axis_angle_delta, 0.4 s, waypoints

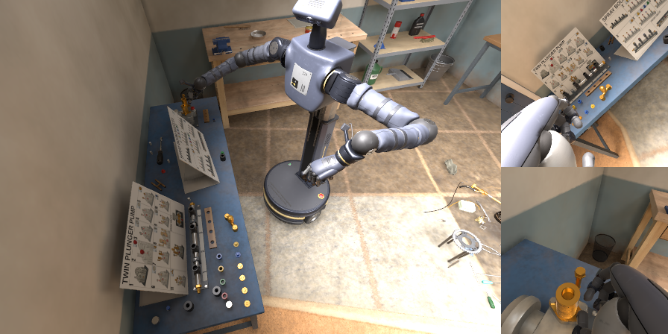R 526 -602 917, 43 -10 -90, -28 -96 -3, 6, tips 18 32 106, 18 62 107, 7 43 74, -10 40 66, -21 39 59. L 420 460 1154, 0 0 -100, -88 48 0, 23, tips 17 -21 106, 16 -73 108, 6 -44 74, -10 -40 66, -21 -39 60. Base. Camera 874 774 1860, -32 -55 -77, -84 54 -4

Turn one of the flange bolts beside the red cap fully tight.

right position: 0.0 0.1 -2.1; rotation: -0.01 0.01 -1.00 7.2; gripper: 0.6; thumb: 0.0 0.0 0.0; index: 0.0 0.0 0.0; middle: 0.0 0.0 0.0; ring: 0.0 0.0 -0.1; little: 0.0 0.0 0.0
left position: -0.1 0.0 0.0; gripper: 2.3; thumb: 0.0 0.0 0.0; index: 0.0 0.0 0.0; middle: 0.0 0.0 0.0; ring: 0.0 0.0 0.0; little: 0.0 0.0 0.0
base: 0.0 0.0 0.0
